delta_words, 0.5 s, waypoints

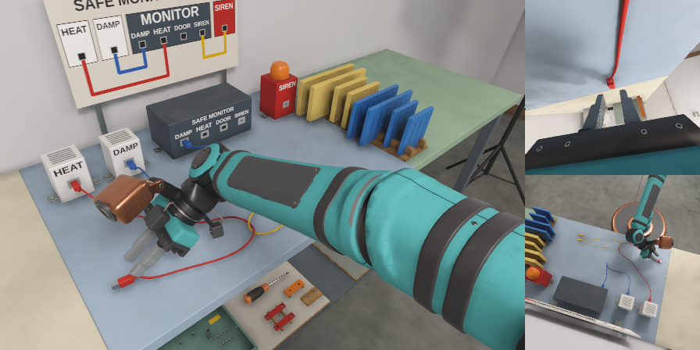R -210 535 411, -66 63 -41, 53 0 -85, 27. Camera 579, 2 62 78, 100 -4 0

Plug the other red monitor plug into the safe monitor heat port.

R left 5 down 25 near 3 tipnear 2 tipleft 3
